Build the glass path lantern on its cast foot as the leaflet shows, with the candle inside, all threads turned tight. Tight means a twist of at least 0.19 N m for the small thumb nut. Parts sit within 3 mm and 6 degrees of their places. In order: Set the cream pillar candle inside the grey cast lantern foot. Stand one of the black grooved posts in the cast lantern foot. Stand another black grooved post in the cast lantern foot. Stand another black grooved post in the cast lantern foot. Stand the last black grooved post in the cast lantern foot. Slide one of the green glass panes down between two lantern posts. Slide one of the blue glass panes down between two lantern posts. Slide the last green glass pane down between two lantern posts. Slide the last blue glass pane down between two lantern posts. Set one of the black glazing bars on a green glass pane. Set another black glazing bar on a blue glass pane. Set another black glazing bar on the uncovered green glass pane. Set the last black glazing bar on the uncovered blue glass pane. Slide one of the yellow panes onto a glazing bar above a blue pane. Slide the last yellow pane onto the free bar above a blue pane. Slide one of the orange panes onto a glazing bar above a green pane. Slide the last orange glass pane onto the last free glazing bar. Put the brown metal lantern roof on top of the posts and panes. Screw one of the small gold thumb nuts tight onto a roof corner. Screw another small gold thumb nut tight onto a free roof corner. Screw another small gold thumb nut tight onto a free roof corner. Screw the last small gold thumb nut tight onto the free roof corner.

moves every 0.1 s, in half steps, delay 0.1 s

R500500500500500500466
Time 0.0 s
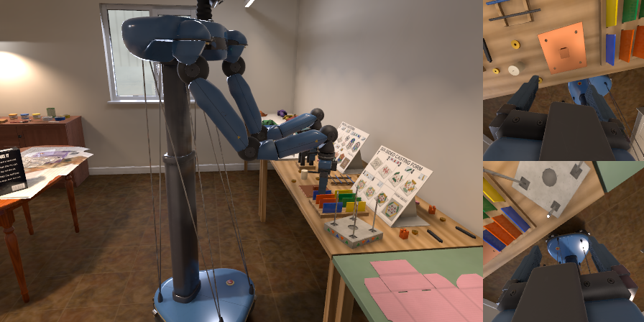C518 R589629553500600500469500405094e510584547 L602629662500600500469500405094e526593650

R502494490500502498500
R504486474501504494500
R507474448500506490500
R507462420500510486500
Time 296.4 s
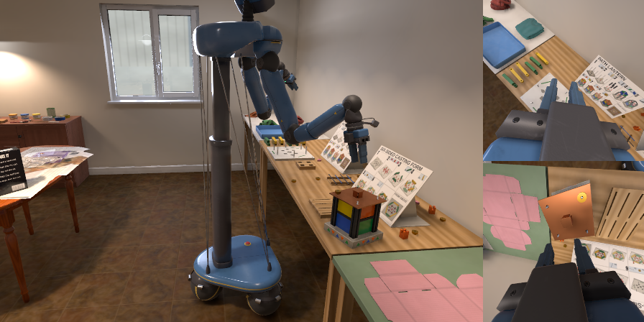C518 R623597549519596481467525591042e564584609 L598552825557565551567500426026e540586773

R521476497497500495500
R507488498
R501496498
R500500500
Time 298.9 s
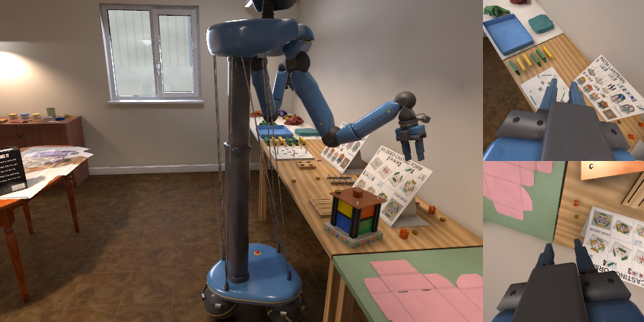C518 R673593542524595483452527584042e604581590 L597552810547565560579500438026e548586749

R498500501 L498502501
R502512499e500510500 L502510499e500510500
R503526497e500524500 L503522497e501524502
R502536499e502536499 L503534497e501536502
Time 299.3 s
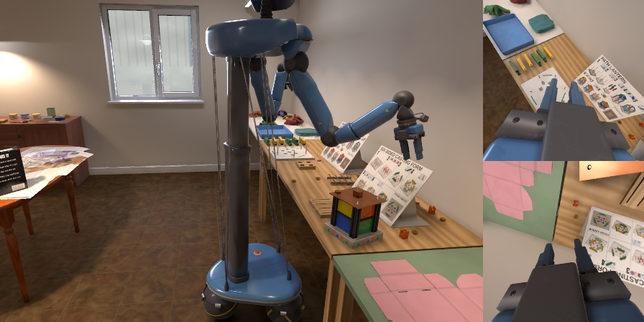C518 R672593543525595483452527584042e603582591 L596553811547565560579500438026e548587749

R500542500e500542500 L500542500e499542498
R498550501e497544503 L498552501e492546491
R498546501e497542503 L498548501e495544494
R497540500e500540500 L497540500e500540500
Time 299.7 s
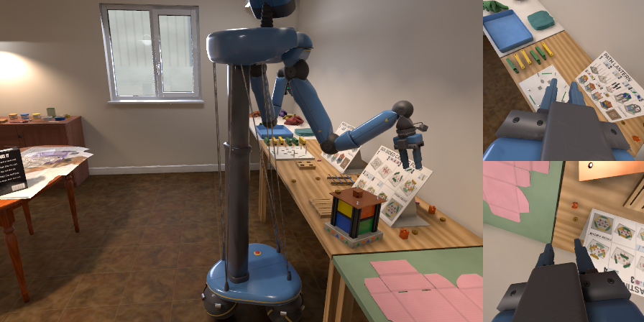C518 R673604543525595483452527584042e603591591 L597563811547565560579500438026e547597748

R499538498e500540500 L499536498e501540502
R502540499e500540500 L502538499e501540502
R502540499e500540500 L500540500e500540500
R500538500e500540500 L500540500e500540500
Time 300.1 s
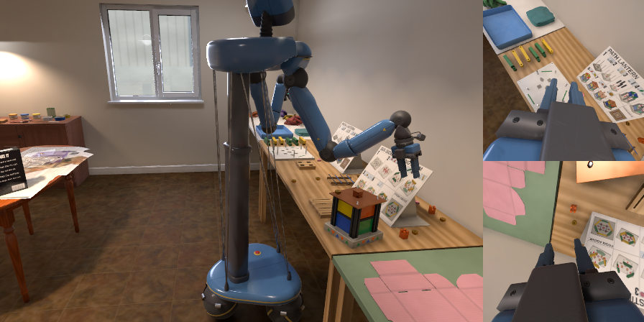C518 R673613543525595483452527584042e603600591 L596572811547565560579500438026e547606748

R498538501e500540500 L498538501e501540502
R498540501e500540500 L498540501e500540500
R500540500e500540500 L500540500e500540500
R500538500e502540499 L500538500e501540502
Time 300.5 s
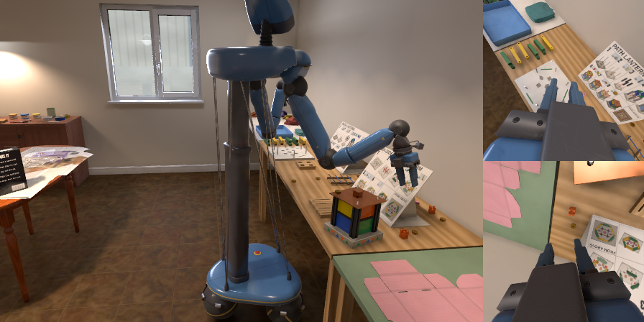C518 R673622543525595483452527584042e603610591 L596581811547565560579500438026e547615748

R500540500e500540500 L500538500e501540502
R500536500e502538499 L500536500e501538502
R500526500e505536496 L499528498e506534508
R500514500e505524496 L499514498e508522509
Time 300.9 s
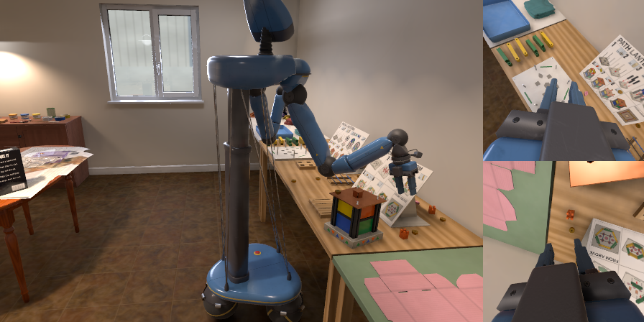C518 R673631543525595483452527584042e603618591 L596590811547565560579500438026e547624748

L500504500
hold
hold
hold
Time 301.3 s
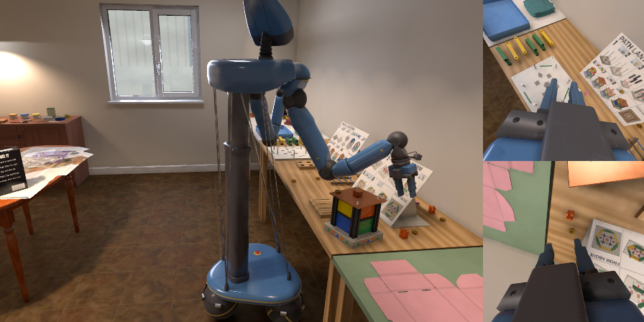C518 R673632543525595483452527584042e604621590 L596592811547565560579500438026e548626749

hold
R500484503493486498500
R502464506485470495500
R506444513471446493500
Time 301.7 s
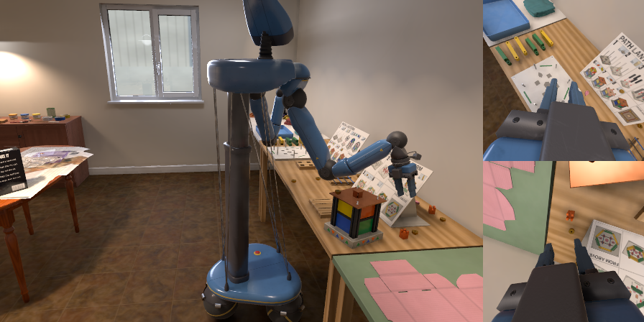C518 R673631543526595482449529581042e603622591 L596592811547565560579500438026e548626749

R510430518459426495500
R516442515459420504500
R523468509464422513500
R540502500471420525500
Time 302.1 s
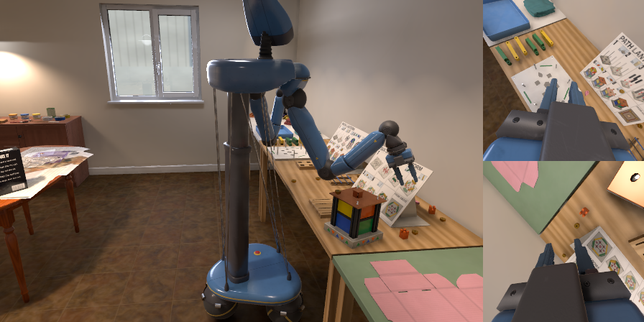C518 R675618546539588474419546536042e604622592 L596592811547565560579500438026e548626749

R553534491479418537500
R556562492491420545500
R552580493500424550500
R537588497508434546500
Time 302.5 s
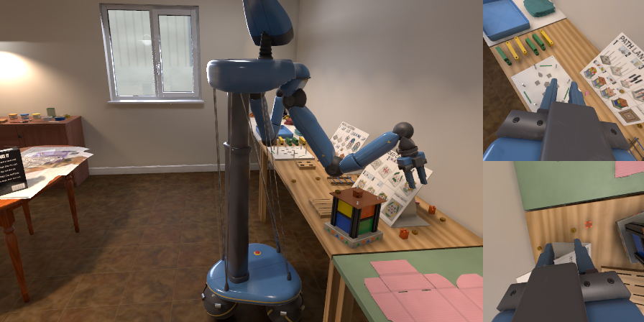C518 R686624545529594483407524474042e612616589 L596592811547565560579500438026e548626749

R524594503513446539500
R511602504511462528500
R503608503507476518500
R498604504504488507500
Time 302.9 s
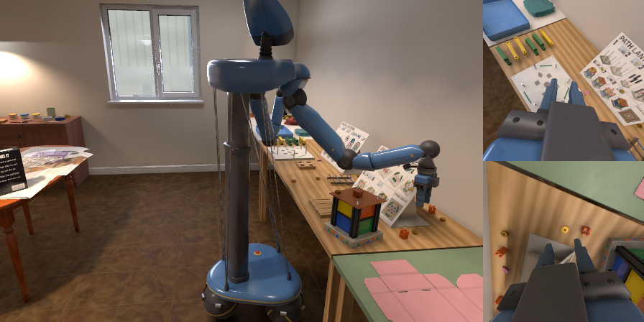C518 R692646545504600498422502437042e622606585 L596592811547565560579500438026e548626749

R497592503501496502500
R496568501
R497542500500500500500
R497520500
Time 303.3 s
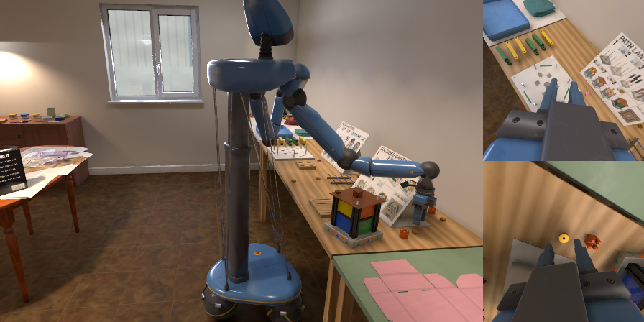C518 R692664546500600500426500433042e622607585 L596592811547565560579500438026e548626749

R500506500
hold
hold
hold
R497510503
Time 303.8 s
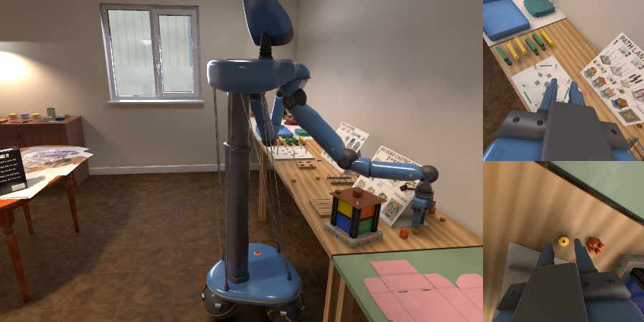C518 R691668546500600500426500433042e622606585 L596592811547565560579500438026e548626749

R495522504
R497534505
R500540503
R500534500
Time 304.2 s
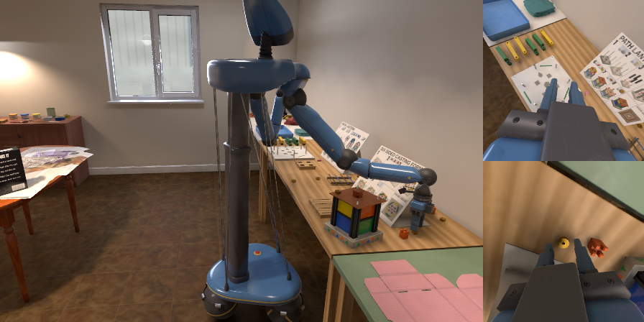C518 R691673547500600500426500433042e621607586 L596592811547565560579500438026e548626749

R500520500500500500470
R500510500
R500504500
hold
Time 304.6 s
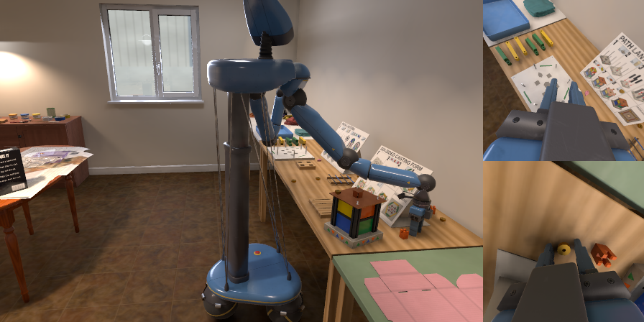C518 R691678547500600500426500433042e622606585 L596592811547565560579500438026e548626749

hold
hold
hold
hold
R499482498
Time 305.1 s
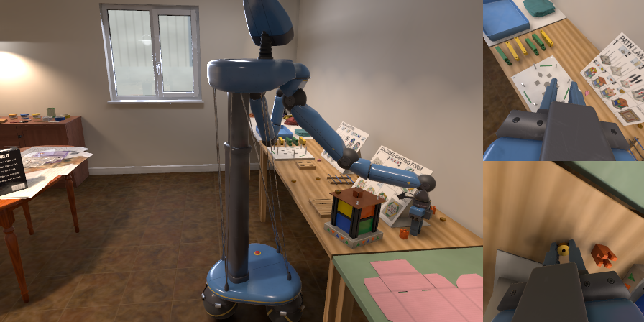C518 R691678547500600500426500433023e622606585 L596592811547565560579500438026e548626749

R497460497
R490434488
R479414473
R466410450
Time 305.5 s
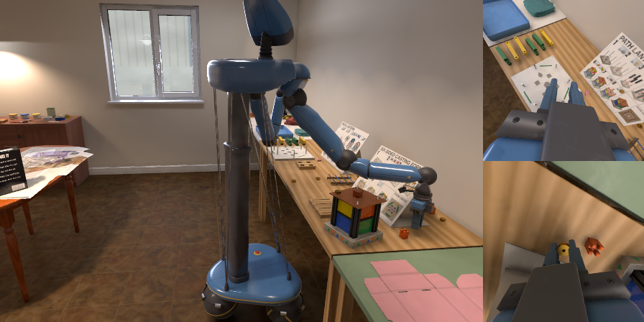C518 R690667545500600500426500433023e621608586 L596592811547565560579500438026e548626749

R453414432
R445422421
R444432416
R447442422
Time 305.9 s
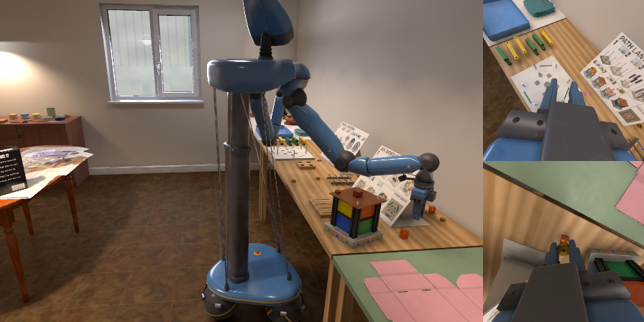C518 R679649530500600500426500433023e617607579 L596592811547565560579500438026e548626749

R453450432
R467464452
R481480472
R492490488
